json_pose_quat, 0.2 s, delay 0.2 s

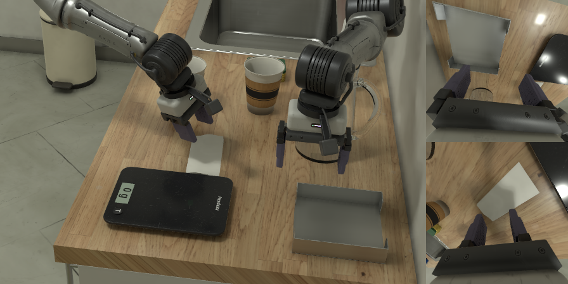R 309 -23 975, -18 31 -94, 83 -46 -31, 46. L 489 204 1050, 0 0 -100, 0 -100 0, 94. Camera 1502 139 1756, -82 -9 -56, -13 99 4
{"right": {"position": [0.309, -0.023, 0.975], "rotation": [0.180, -0.855, -0.487, 0.000], "gripper": 0.046}, "left": {"position": [0.489, 0.204, 1.050], "rotation": [0.000, -1.000, 0.000, 0.000], "gripper": 0.094}}

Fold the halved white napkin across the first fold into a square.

{"right": {"position": [0.310, -0.012, 0.967], "rotation": [0.032, -0.737, -0.675, 0.000], "gripper": 0.049}, "left": {"position": [0.488, 0.204, 1.050]}}
